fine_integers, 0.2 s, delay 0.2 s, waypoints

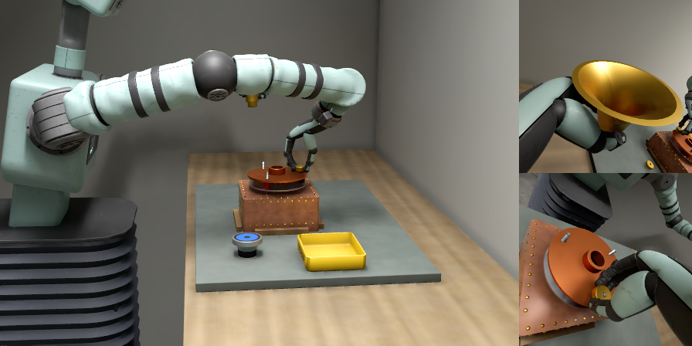R 571 -126 981, 0 0 -100, -76 65 0, 17, tips 13 27 104, 20 55 105, 5 58 105. L 499 304 1078, 0 -95 -31, -100 0 0, 28, tips 13 -19 104, 20 -58 105, 5 -60 105. Base. Camera 349 -1661 1363, 8 97 -25, 100 -9 -1
57136,-12562,98073,-13050,28547,-52,1690,1338,2701,10375,2038,5469,10462,476,5833,10507,49900,30391,107794,14370,-14375,10480,2780,1314,-1853,10430,2004,-5825,10525,527,-5959,10504,0,0,0

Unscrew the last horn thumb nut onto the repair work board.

57097,-12382,98157,-18955,25089,-161,312,1457,4252,9838,1909,4721,10239,491,4890,10191,49867,30391,107825,14375,-14388,10471,1295,1491,-3160,10124,1952,-5129,10420,600,-5368,10400,-22,10,4
